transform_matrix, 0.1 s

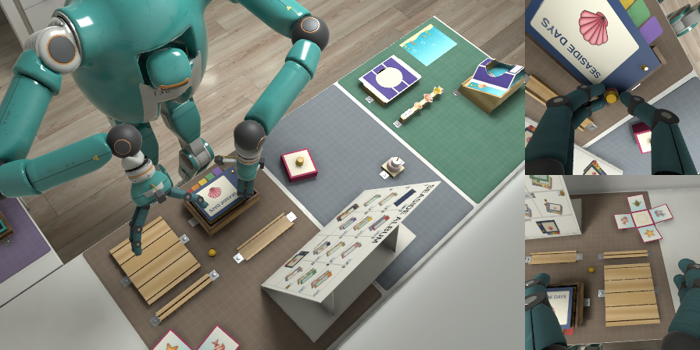R 489 -253 994, 63 -3 -77, -1 -100 3, 126, tips 0 -93 133, 12 92 135, -12 91 135. L 459 -2 879, 0 0 -100, -71 71 0, 20, tips 0 19 145, 12 -18 146, -12 -18 145. Base. Camera 913 -425 2016, -34 36 -87, 65 76 6
right matrix: 0.774 -0.013 0.632 0.489 0.006 -1.000 -0.028 -0.253 0.633 0.026 -0.774 0.994; gripper: 0.126; thumb: 0.000 -0.093 0.133; index: 0.012 0.092 0.135; middle: -0.012 0.091 0.135
left matrix: -0.708 -0.706 -0.003 0.459 -0.706 0.708 0.002 -0.002 0.001 0.004 -1.000 0.879; gripper: 0.020; thumb: 0.000 0.019 0.145; index: 0.012 -0.018 0.146; middle: -0.012 -0.018 0.145
base: 0.000 0.000 0.000

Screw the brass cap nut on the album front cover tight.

right matrix: 0.775 -0.013 0.632 0.489 0.006 -1.000 -0.028 -0.253 0.633 0.026 -0.774 0.994
left matrix: -0.285 -0.958 -0.004 0.458 -0.958 0.285 0.000 -0.003 0.001 0.004 -1.000 0.879; gripper: 0.024; thumb: 0.000 0.021 0.145; index: 0.012 -0.020 0.146; middle: -0.012 -0.020 0.146
